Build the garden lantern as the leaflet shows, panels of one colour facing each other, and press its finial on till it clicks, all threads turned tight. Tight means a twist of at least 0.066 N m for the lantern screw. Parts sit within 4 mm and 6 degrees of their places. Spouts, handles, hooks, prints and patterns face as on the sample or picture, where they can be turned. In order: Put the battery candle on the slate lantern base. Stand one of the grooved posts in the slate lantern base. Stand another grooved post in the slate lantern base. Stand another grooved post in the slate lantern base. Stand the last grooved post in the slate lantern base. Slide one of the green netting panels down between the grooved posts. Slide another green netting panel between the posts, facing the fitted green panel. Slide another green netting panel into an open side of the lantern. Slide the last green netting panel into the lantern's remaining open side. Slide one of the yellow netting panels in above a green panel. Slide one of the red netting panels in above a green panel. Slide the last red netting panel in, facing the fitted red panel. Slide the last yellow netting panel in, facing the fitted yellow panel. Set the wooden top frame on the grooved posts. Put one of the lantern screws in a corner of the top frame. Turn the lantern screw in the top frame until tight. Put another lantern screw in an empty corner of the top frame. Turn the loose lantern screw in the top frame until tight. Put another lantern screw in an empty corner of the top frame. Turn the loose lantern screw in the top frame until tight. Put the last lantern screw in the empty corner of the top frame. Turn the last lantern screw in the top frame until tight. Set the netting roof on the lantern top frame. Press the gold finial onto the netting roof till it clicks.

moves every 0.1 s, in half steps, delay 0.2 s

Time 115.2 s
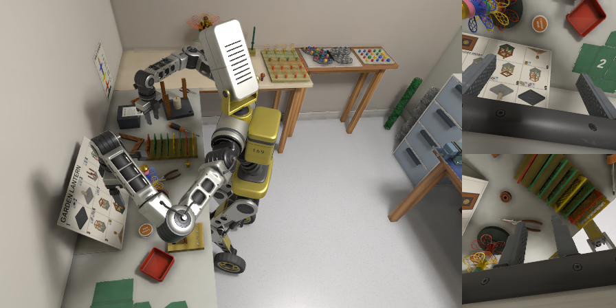C549 R424715490499600500558500581034e465669549 L417695386500600500505501400110e464672342

B500500477
B495500493
R499500496 L502500498 B482500501
Re502492498 B466500502
B455500501
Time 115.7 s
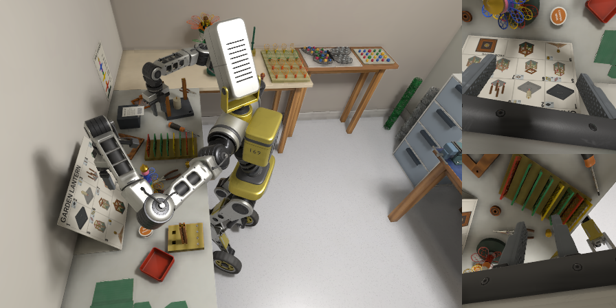C549 R427715498500600500564500577034e475669552 L412695395500600500497500400110e458672346

B452500500
B459500500
B474500500
B491500501
R495504503500500498500 B500500507
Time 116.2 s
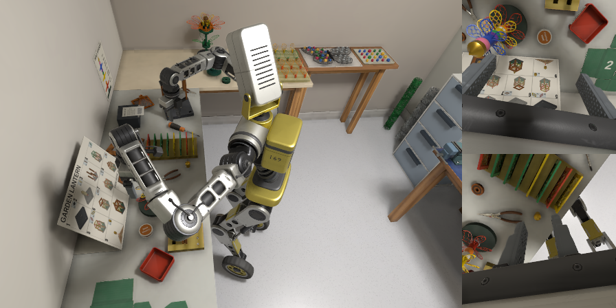C549 R449714489499600500564500577034e496668544 L434694386499600501497500400110e479672338

B502500517
B501500529
R501498496 L503500495 B500500540
B500500549
R500500498 B500500557
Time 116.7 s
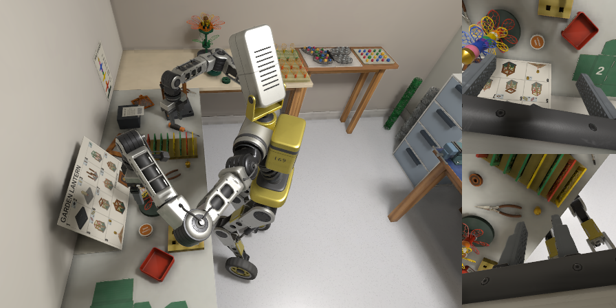C549 R447715483500600500559500581034e488669540 L439695379500600500504500400110e488672333

B500500565
B499500571
L502500498 B499500575
B500500578
B500500579
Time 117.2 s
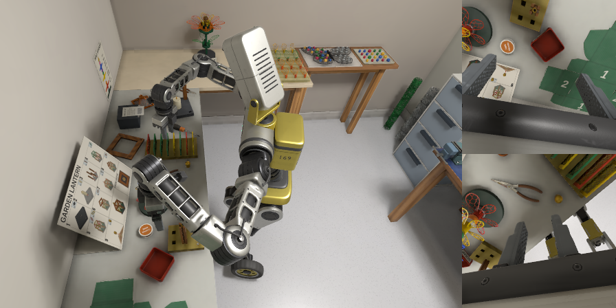C549 R442715458500600500538500592034e467669522 L458695355500600500527500404110e518672322

B500500578
B500500576
B500500572
R500500500 B500500567
B500500560
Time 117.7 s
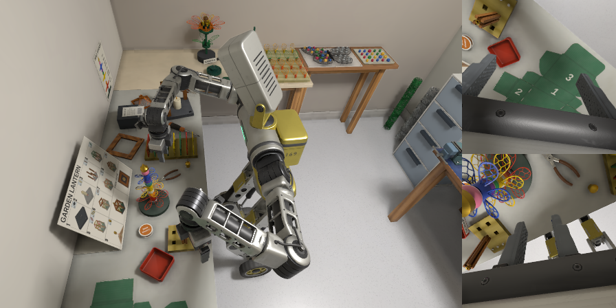C549 R444715427500600500510500600034e450669495 L490695333499600500554501416110e556673319

B500500553
L498500502 B500500543
B500500533
R498500502 B500500523
L498500500 B500500512
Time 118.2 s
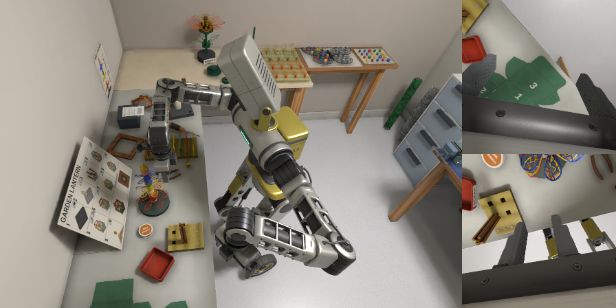C549 R450715406500600500490500599034e443668476 L514695323499600500570501428110e580672322

L496500501
hold
hold
R500500500
hold
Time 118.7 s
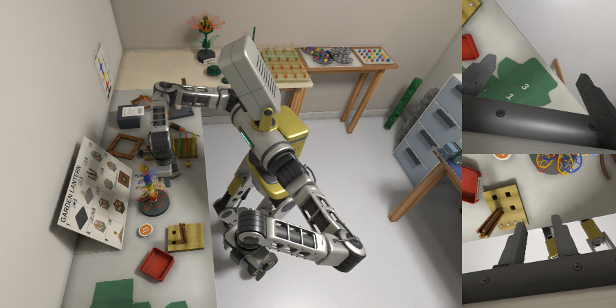C549 R451715403500600500487500599034e442669474 L517695323499600500572500431110e582672323

hold
R508504482
R518510461
R527516438
R534520423
R540524413
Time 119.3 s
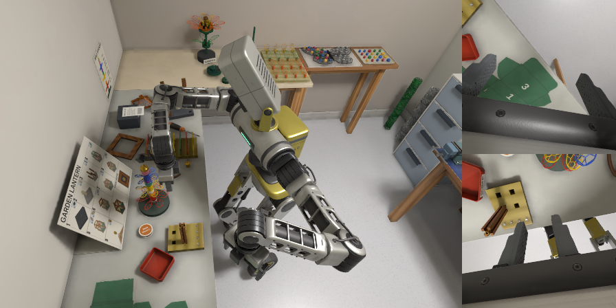C549 R455717396500600500486500599034e444670467 L517695323500600500572500431110e582672323

R539528411e546510414
R536536416e549514419
R532542425e548520432
R523546448
R512542471
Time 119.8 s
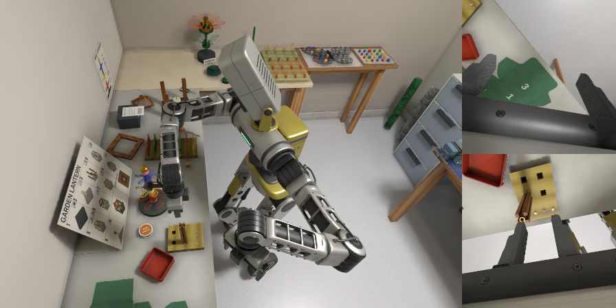C549 R465725373500600501486499599034e456674445 L517695323499600500572500431110e582672323

R504524489
R500508498
hold
hold
R500512500
R500524500
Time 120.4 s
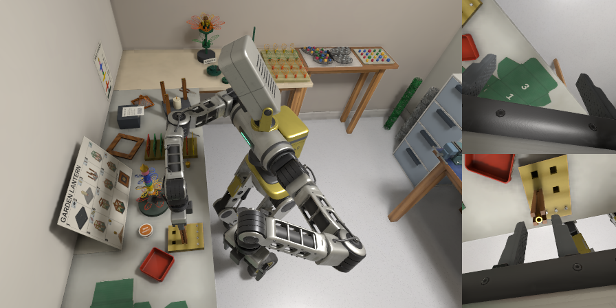C549 R466731369500600500486500599034e459677441 L517695323499600500572500431110e582672323

R500534500
R500534500
R500532500
R500528500
R498518500
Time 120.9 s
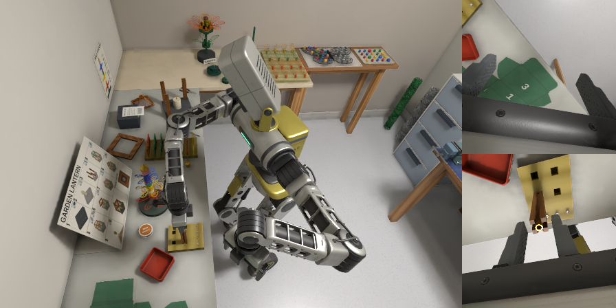C549 R466739369500600500486500599034e458682441 L517695323499600500572500431110e582672323

hold
R500500500
hold
R500498500500500500476
hold
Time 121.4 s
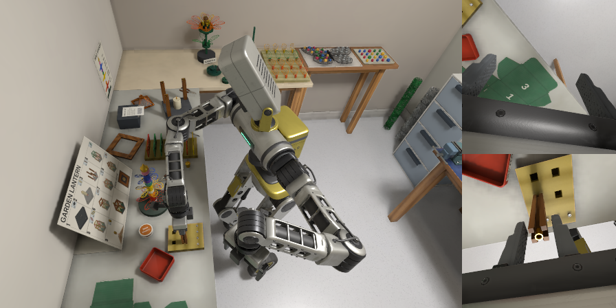C549 R466741369500600500486500599034e458683441 L517695323499600500572500431110e582672323

R500500500
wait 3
R500482500
R500464502
R500454510
R501454522500502500500e486468520
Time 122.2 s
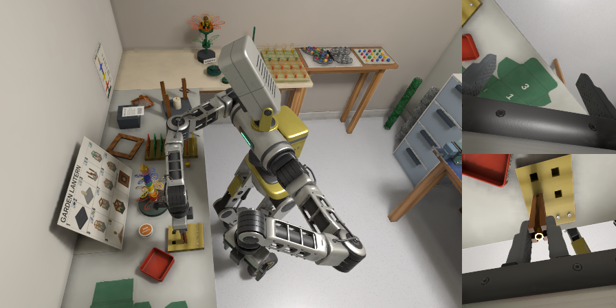C549 R466739369500600500486500599020e458681441 L517695323499600500572500431110e582672323

R499458551500508500500e467466544
R496466581500510500500e451472571
R494474598502512498500e446480588
R491480605502514498500e453484589
R485482604502514500500e458488596
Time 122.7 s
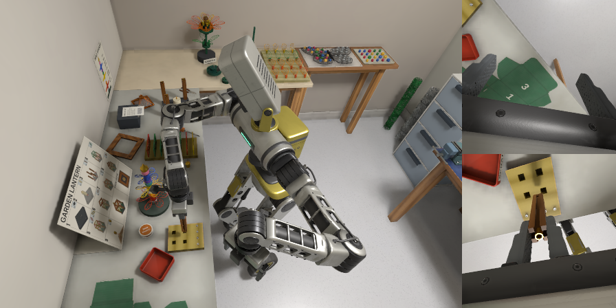C549 R465728385500600500493500600020e448674456 L517695323499600500572500431110e582672323

R481484605502514500500e466488600
R475488604502514500500
R468490604502514500500
R464492601502514500500
R459492600500514500500
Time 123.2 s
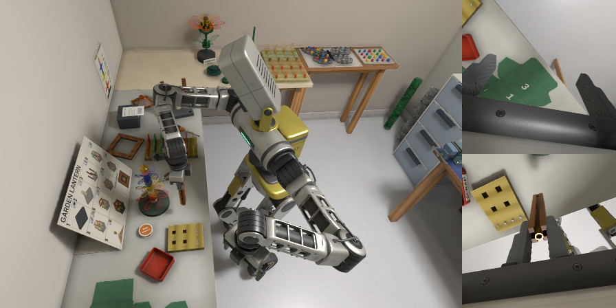C549 R459724413500600500506500600020e440671483 L517695323499600500572501431110e582672323

R454492597500514500500e504502606
R450492594502516500500e511504602
R445492591502516500500e518506594
R442492587502514500500e522508587
R437492584500514500500
